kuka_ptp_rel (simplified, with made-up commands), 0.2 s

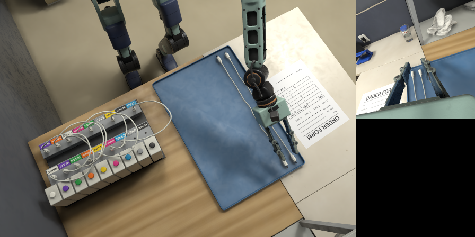R joints -40 83 -41 70 2 -20 -128, 836 183 110, 87 5 -49, 1 -100 -9, 36. Torso joints 391. Base. Camera 827 -224 1160, -23 12 -96, 45 89 0

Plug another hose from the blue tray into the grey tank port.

PTP_REL {A1 -0.82, A2 7.42, A3 -5.32, A4 -6.48, A5 6.17, A6 1.53, A7 -1.18}
